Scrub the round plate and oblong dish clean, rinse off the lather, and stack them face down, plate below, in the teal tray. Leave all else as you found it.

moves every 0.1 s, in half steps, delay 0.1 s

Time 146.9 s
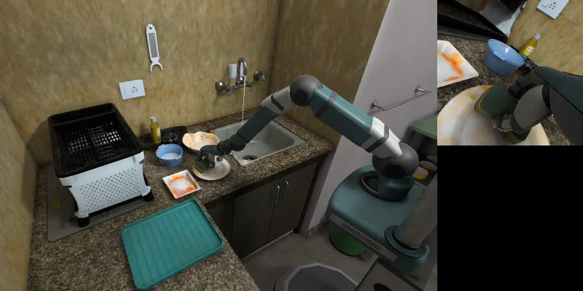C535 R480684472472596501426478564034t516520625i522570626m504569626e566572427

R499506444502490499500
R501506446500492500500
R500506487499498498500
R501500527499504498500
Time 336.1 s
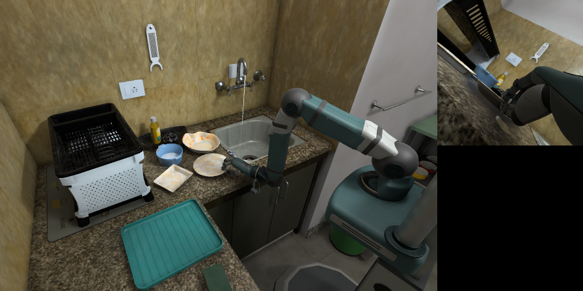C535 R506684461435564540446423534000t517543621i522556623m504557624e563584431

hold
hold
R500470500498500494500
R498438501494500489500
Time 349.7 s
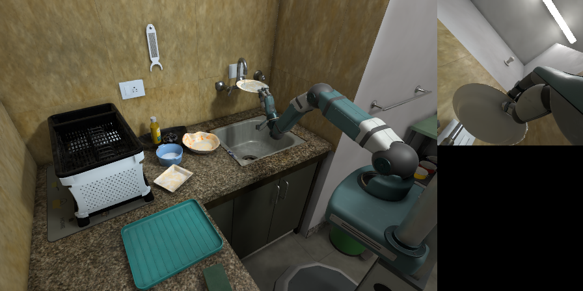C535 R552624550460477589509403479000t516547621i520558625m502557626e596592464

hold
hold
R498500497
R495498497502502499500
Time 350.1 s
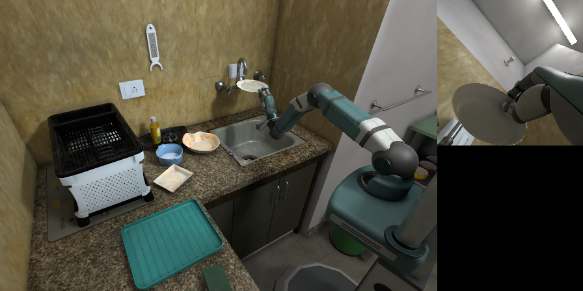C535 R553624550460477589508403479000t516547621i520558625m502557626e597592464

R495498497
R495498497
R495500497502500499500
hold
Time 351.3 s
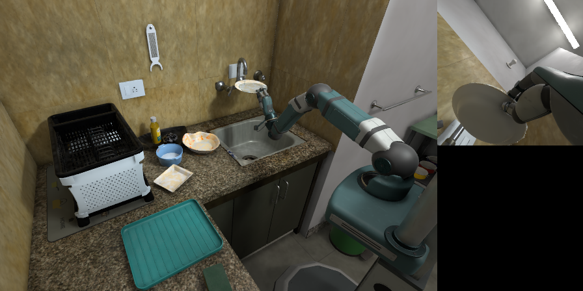C535 R550624549461477589504403477000t516547621i520558625m502557626e595592463

hold
hold
R496498498
R489498496501498502500
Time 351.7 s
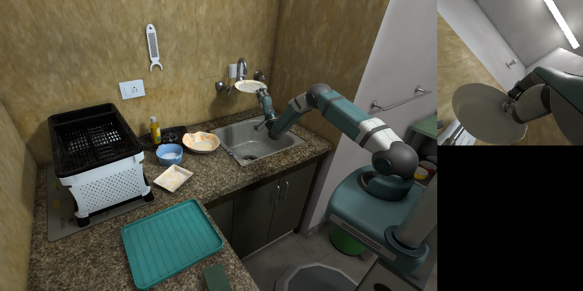C535 R550624549461477589504403477000t516547621i520558625m502557626e595592463

R488498494501496502500
R488498494498496501500
R488498494498496501500
R488496494501496502500
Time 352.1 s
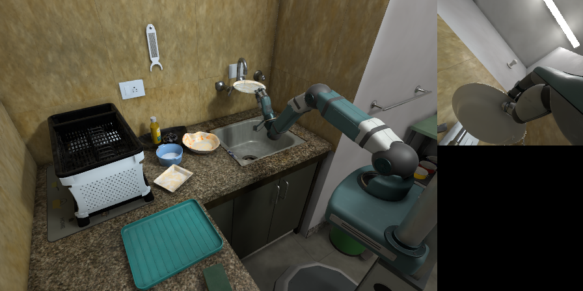C535 R547624548460478589505403478000t516547621i520558625m502557626e594592463

R488498494501496502500
R489498496
R489498496501496502500
R488496494501496502500
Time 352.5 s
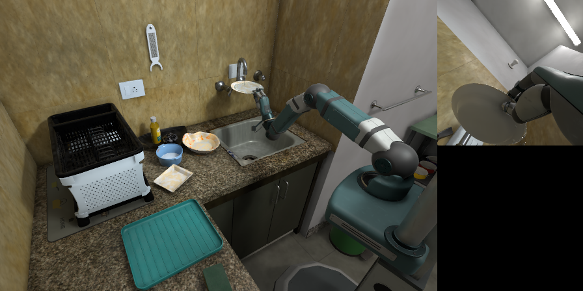C535 R545624547458478588506402479000t516547621i520558625m502557626e593592462

R488498494501496502500
R489498493501496502500
R492498496
hold
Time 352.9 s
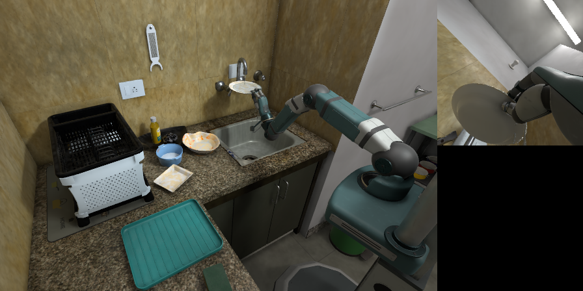C535 R542624546455478587508402479000t516547621i520558625m502557626e592592462

R499498498
R499498498500500500500
R499498498
hold
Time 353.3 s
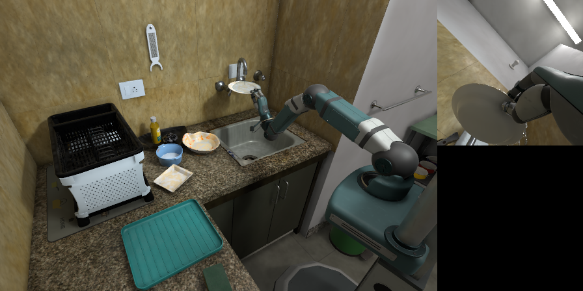C535 R542624546455478587508402480000t516547621i520558625m502557626e592592462

hold
R499498498
hold
R499498498
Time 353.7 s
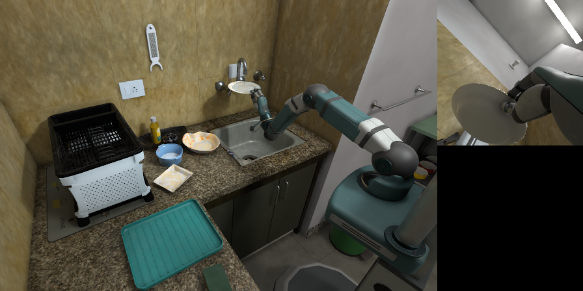C535 R542624546455479587508402480000t516547621i520558625m502557626e592591461

hold
hold
R503498500
R507498499
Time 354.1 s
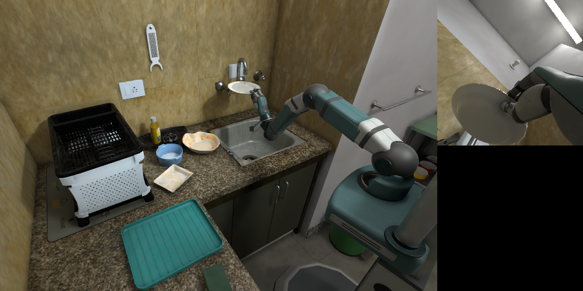C535 R541624546455479587508402480000t516547621i520558625m502557626e591591461

R510498500
R511498501
R510498503501502502500
R510498503
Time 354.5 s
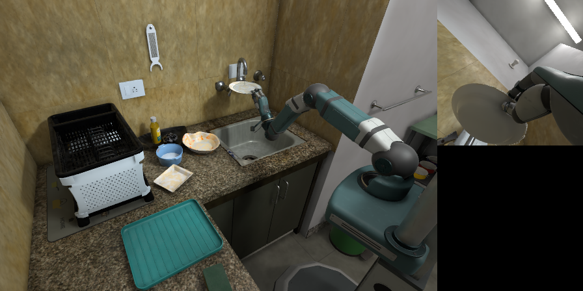C535 R543624546455479587508402480000t516547621i520558625m502557626e592591462

R511498501
R511498501503502500500
R511498501
R510498503501502502500
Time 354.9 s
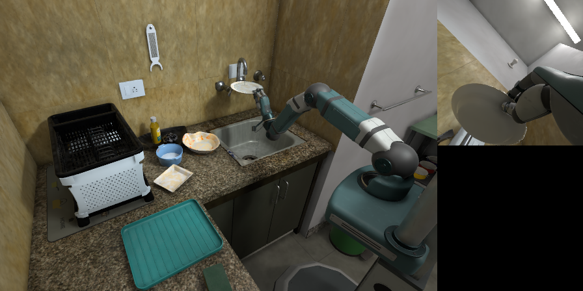C535 R545624546456478587508402480000t516547621i520558625m502557626e593591462

R510498503
R508498501
R506498501
hold
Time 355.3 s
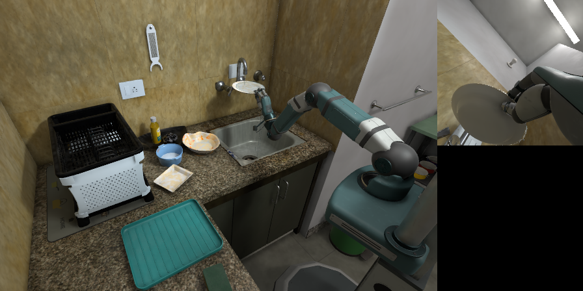C535 R547624547457478588508402480000t516547621i520558625m502557626e594590462

hold
hold
hold
hold
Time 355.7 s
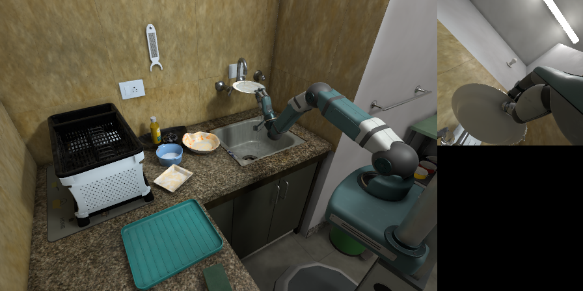C535 R548624547457478588508402480000t516547621i520558625m502557626e594590463

R503500500
R504500502
R505498503
R504498505
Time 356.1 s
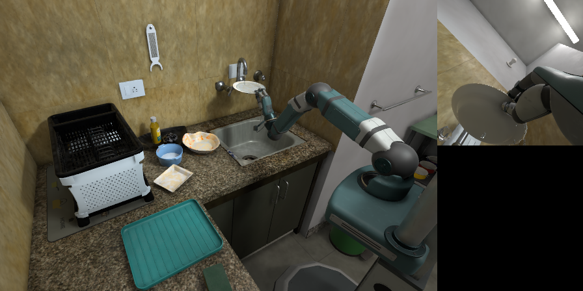C535 R548624547457478588508402480000t516547621i520558625m502557626e594591463

R504498505
R502498503
R504496502503502500500
R505498503
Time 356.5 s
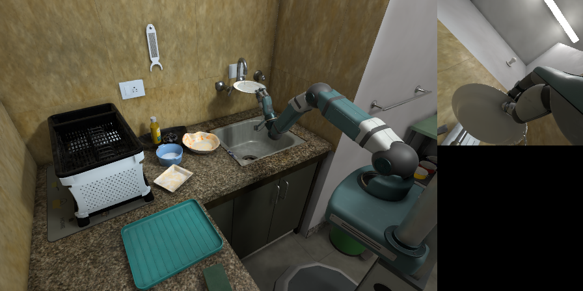C535 R549624548458478588508402480000t516547621i520558625m502557626e595591463

R505498503
R504498505500500500500
R504498505
R505498503501500502500
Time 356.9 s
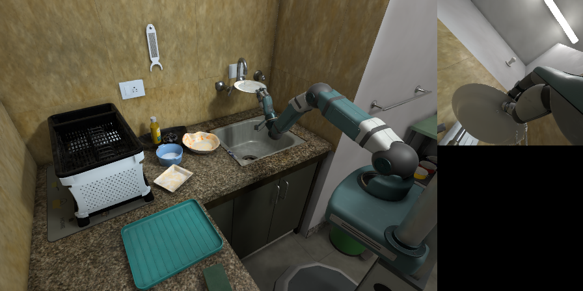C535 R550624549458478588508402480000t516547621i520558625m502557626e595591463

R505498503
R505498503
R505498503
hold
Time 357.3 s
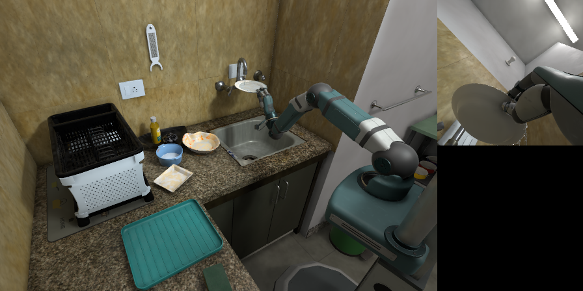C535 R550624550459478588508402480000t516547621i520558625m502557626e596591464

hold
R498498497
R495498497
R495498497
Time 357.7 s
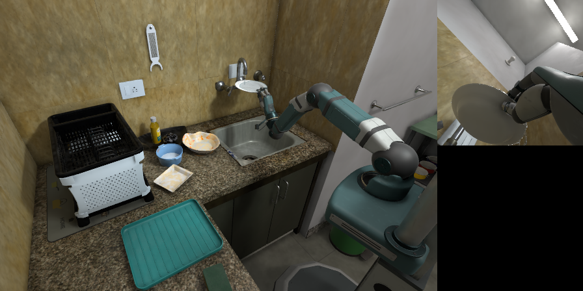C535 R551624550459478588509402480000t516547621i520558625m502557626e596591464

R496498495
R496498495
R496498495
R496498495
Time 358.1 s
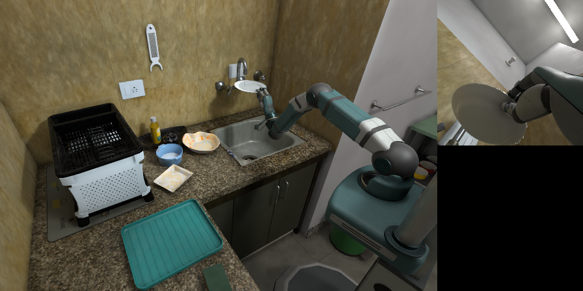C535 R550624549458478588508402480000t516547621i520558625m502557626e595591463

R496498495
R495498497
R495498497
R496500495500500500500
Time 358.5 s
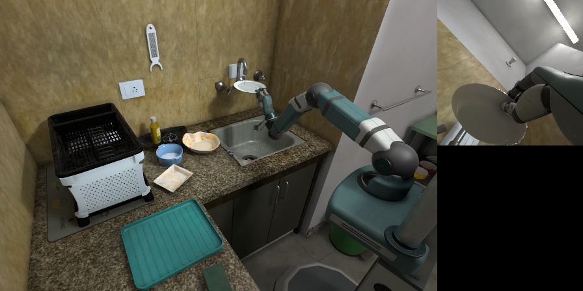C535 R549624549458478588508402480000t516547621i520558625m502557626e595591463

R495498494
R495498494503500500500
R495498497
R495500497
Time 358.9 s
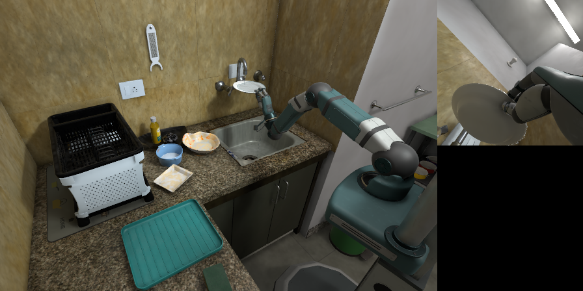C535 R548624548458478588508402480000t516547621i520558625m502557626e594591463

hold
hold
hold
hold
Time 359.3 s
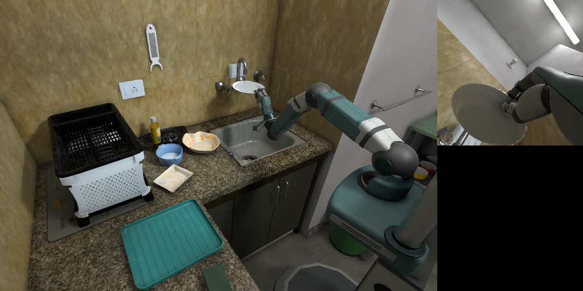C535 R547624547458478588508402479000t516547621i520558625m502557626e594591463

hold
hold
hold
R501498502
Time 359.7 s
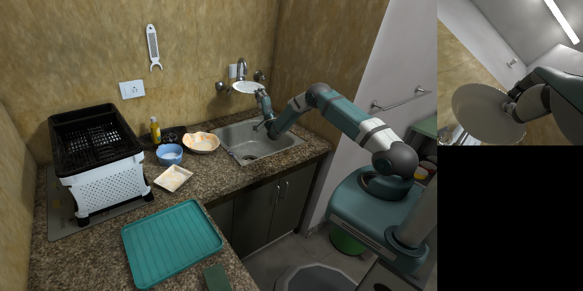C535 R547624547458478588508402479000t516547621i520558625m502557626e594591463

R504498502
R505498503
R505498503
R504498505501500502500
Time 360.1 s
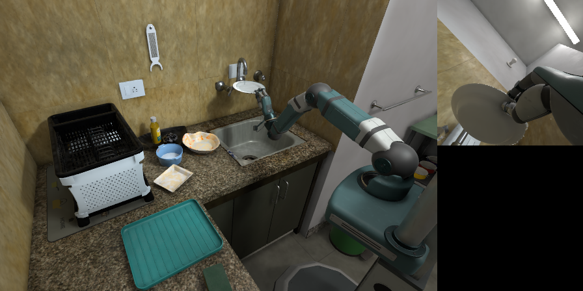C535 R548624548458478588508402480000t516547621i520558625m502557626e594591463

R504498505
R505498503
R505498503
R505498503501500502500
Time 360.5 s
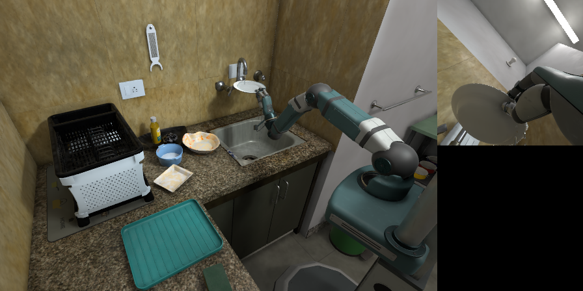C535 R549624549458478588508402480000t516547621i520558625m502557626e595591463

R504498505
R501498502
R498498497
R495498494
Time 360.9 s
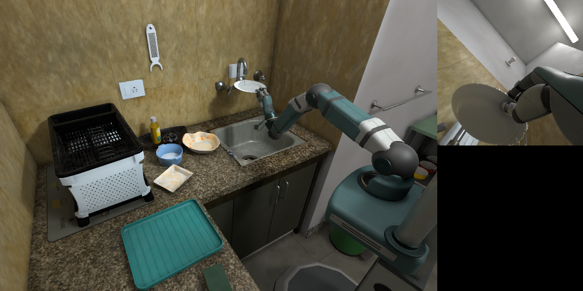C535 R549624550458478588509402480000t516547621i520558625m502557626e595592463

R495498494
R496498495
R496498495500500500500
R495498494
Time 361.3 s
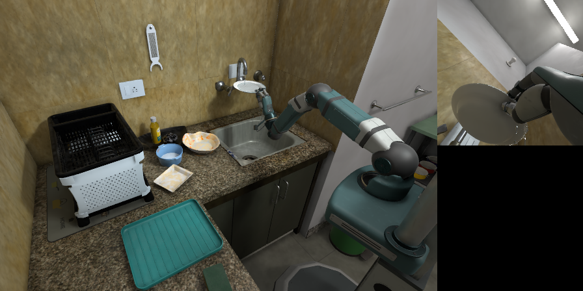C535 R549624549458478588508402480000t516547621i520558625m502557626e595591463

R495498494503500500500
R496498495503500500500
R496498495
hold
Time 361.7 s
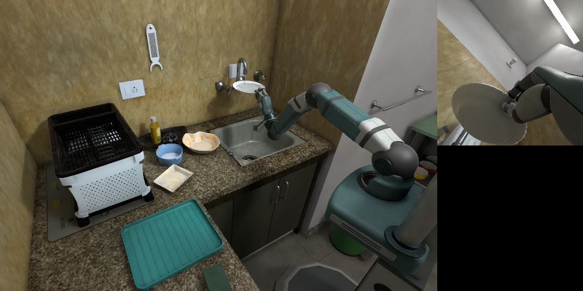C535 R548624548458478588508402480000t516547621i520558625m502557626e594591463

hold
hold
hold
hold
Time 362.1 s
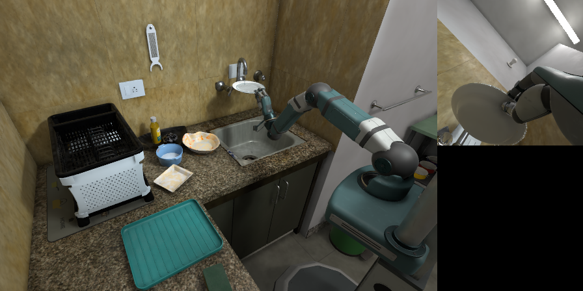C535 R547624547458478588508402480000t516547621i520558625m502557626e594591463

R521496504503508498500
R542492508505516493500
R553490509504520492500
R553490509505520491500
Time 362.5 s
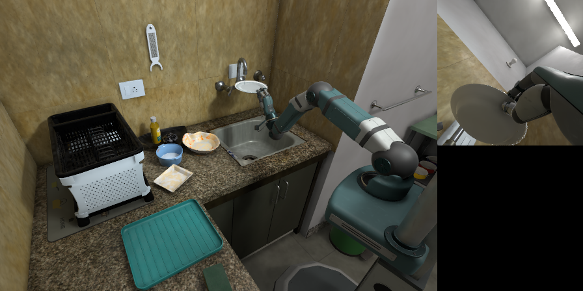C535 R552624548462478590504402478000t516547621i520558625m502557626e596589463

R548490506505520491500
R542494502504520489500
R531496494503518488500
R517498486502516486500
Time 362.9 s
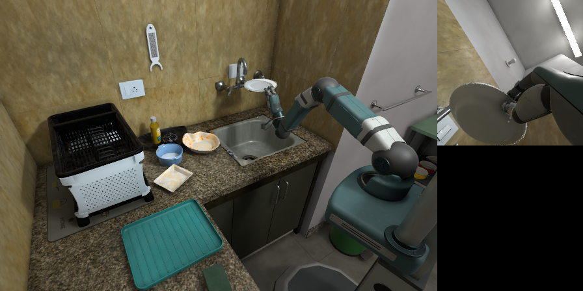C535 R562622550474479594493403476000t516547621i520558625m502558626e600585464

R506500485501512489500
R500500487501508492500
R499502488499506493500
R497500487499506493500
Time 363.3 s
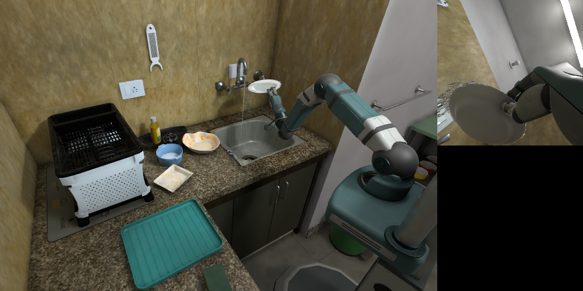C535 R565623547480481596482404478000t516547621i520558625m502558626e601582463

R497500487499506493500
R499502488499506493500
R499502488501506492500
R498504484501508489500
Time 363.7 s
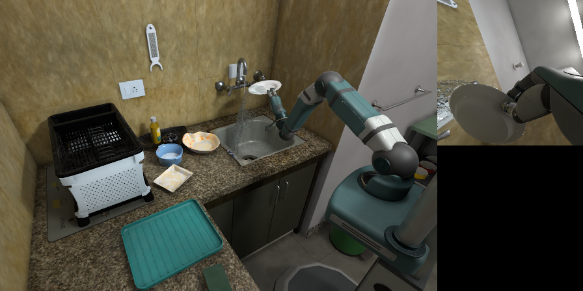C535 R564623544483483597476405480000t516547621i520558625m502558626e600579461

R495512481498512481500
R493522478495516474500
R490530477494516469500
R488532479494516467500
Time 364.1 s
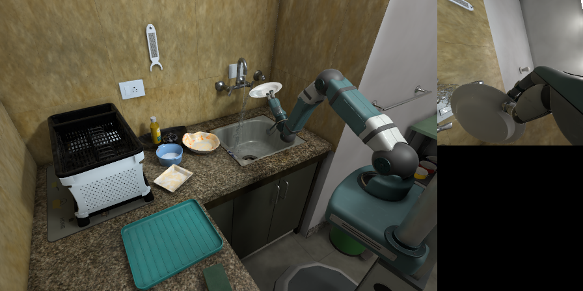C535 R564626541490487599461409484000t516547621i520558625m502558626e599576460

R488534481494516467500
R491532482494514467500
R491534482496512465500
R490532480496512465500
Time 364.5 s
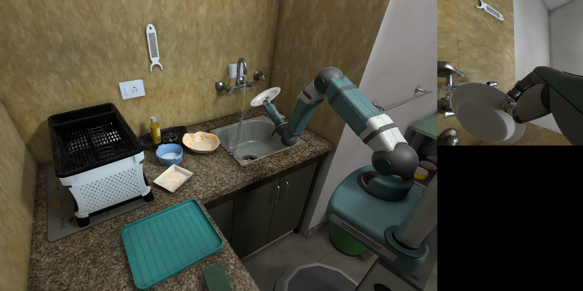C535 R562633537499493600439421494000t516547621i520558625m502557626e597574457

R488532481496510465500
R489530483497510464500
R490528485496508462500
R490522487494508464500
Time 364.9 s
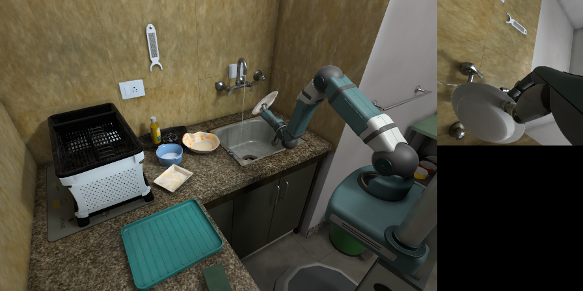C535 R560640533506496600421439502000t516547621i520558625m502557626e595572456

R491518489494506464500
R491516489494506464500
R491516489496504462500
R491516489496502462500
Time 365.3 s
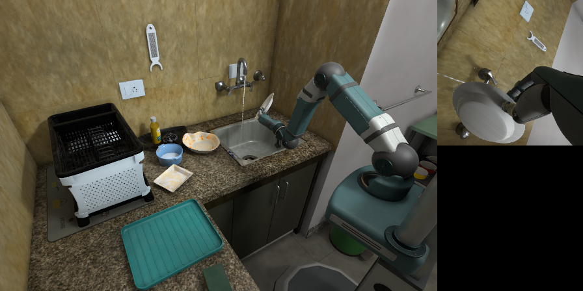C535 R558645530509498600407463508000t516547621i520558625m502557626e595568453

R493516491496502462500
R493516491497500464500
R493516491496500462500
R493516491496498462500
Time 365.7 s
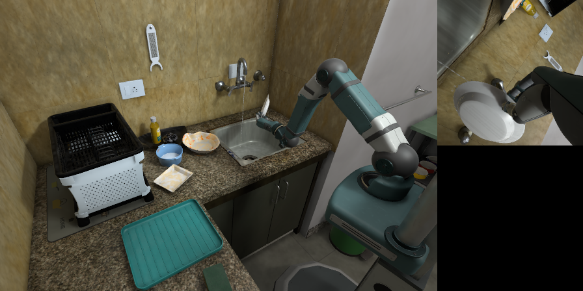C535 R557649528510497599401490510000t516547621i520558625m502557626e595565450

R491516489497496464500
R491514489498496466500
R493510491499496473500
R494506489502496483500
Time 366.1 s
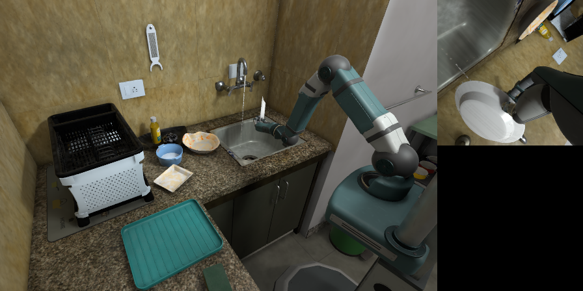C535 R555652526507497600402517508000t516547621i520558625m502557626e594561447

R495502491501496489500
R495502494501498492500
hold
R499500498t504529482i500472486m503485492
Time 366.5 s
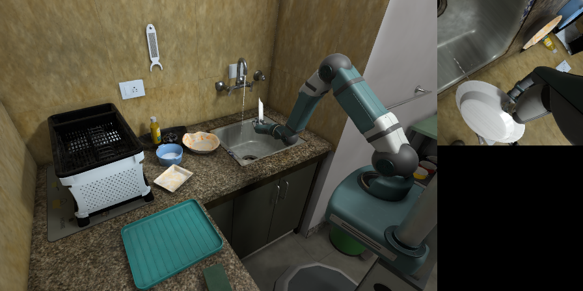C535 R553653524505496600404527505000t516547621i520558625m502557626e594560446

hold
hold
hold
hold
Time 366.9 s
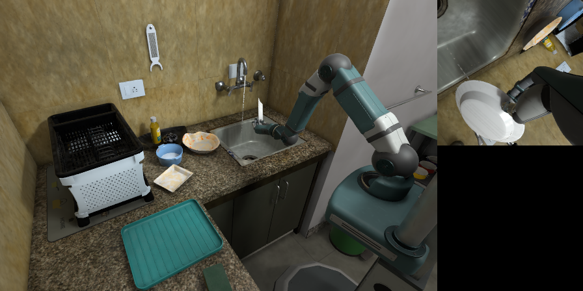C535 R553653524504496600404527505000t517547621i520558625m503557626e594560446

R484496480504494489500
R467490458510486480500
R450482440513482474500
R442480433515478473500
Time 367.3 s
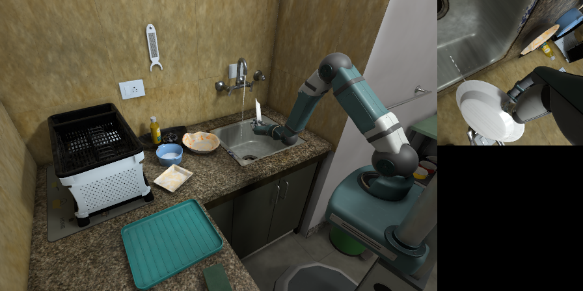C535 R550652520499493600406534502000t517547621i520558625m503557626e593559443

R440476430516478475500
R440476427516476475500
R442476426517476476500
R445476427518476478500
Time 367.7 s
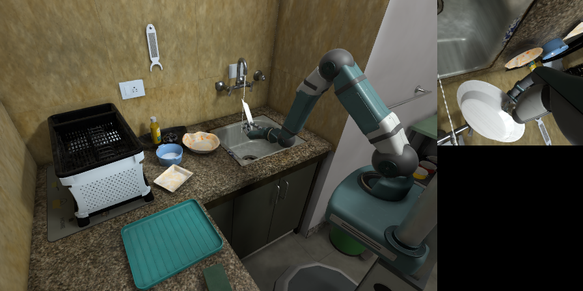C535 R537647505481484597415551492000t517547621i520558625m503557626e589554435

R449478426520476477500
R451476424520476477500
R455476423518476478500
R457476422520476480500
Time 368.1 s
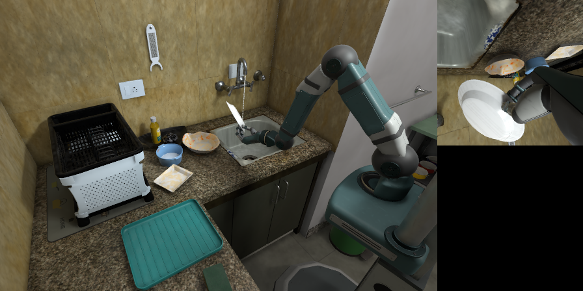C535 R525642490462476589427567486000t517547621i520558626m503556626e587549426

R457478419521476481500
R457480417521474481500
R456484412519474482500
R454486406518472484500
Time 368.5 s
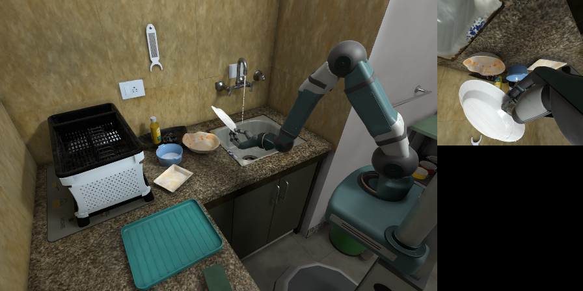C535 R515637472443472577440579485000t517547621i520558626m503556626e587544417

R453496402516472485500
R452500400513472487500
R455504401511472489500m502487493
R459504397513472490500
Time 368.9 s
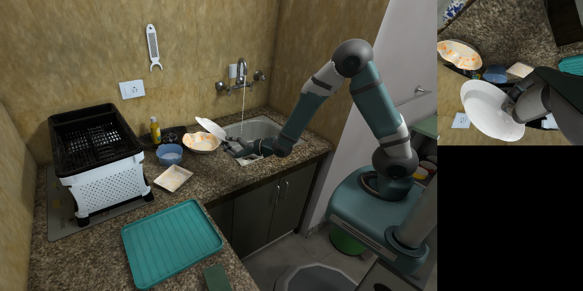C535 R505636452426471561453587483000t517547621i520558626m503556626e586542409

R464504396513472490500
R465502395513472490500
R467502394513472490500
R467504394512472493500
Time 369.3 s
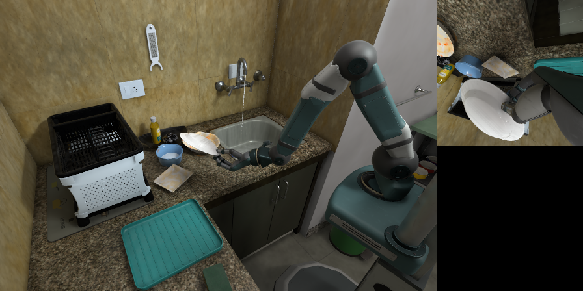C535 R497637430413473542464592483000t517547621i520558626m505556626e584542401

R464504393509474493500
R461504396509474493500
R461504396508474494500
R458506395508476494500
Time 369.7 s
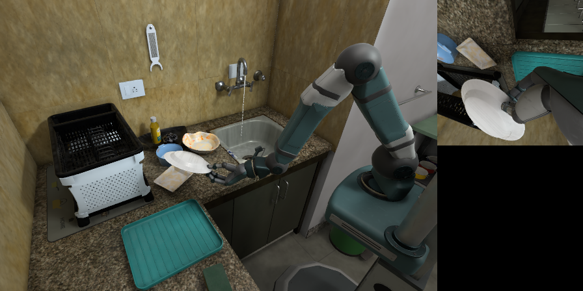C535 R489638408406476523472595484000t517547621i520558626m505556626e582542393

R458506395508476494500
R458506398508478494500
R457512404508480494500
R457524417507482492500
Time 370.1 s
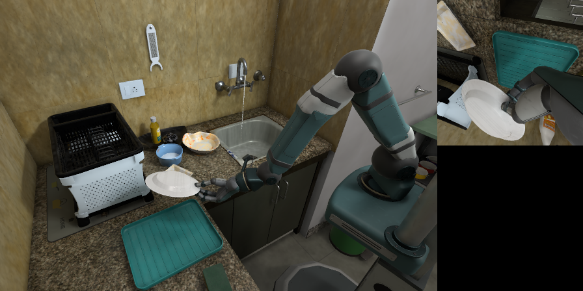C535 R480640386402480505479597485000t517547621i520558626m505556626e579544386

R457538439504488489500
R459550464503494488500
R464556483502498486500
R465558492502500486500
